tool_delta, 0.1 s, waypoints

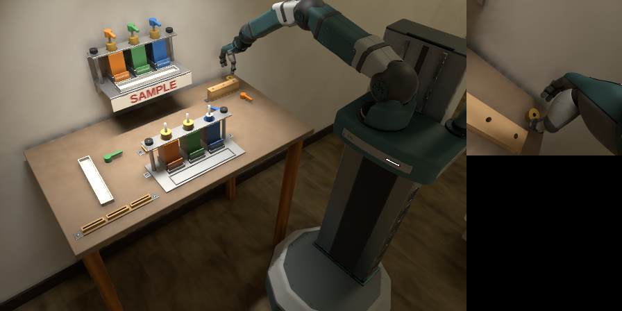R -10 793 1447, -2 100 5, -56 -6 83, 54, tips 15 12 124, 21 81 126, 4 82 125. Base. Camera 1720, 1 67 74, 100 -2 0

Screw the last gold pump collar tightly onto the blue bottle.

R483513539499500503501t500500500i500500500m500499500 B500500500
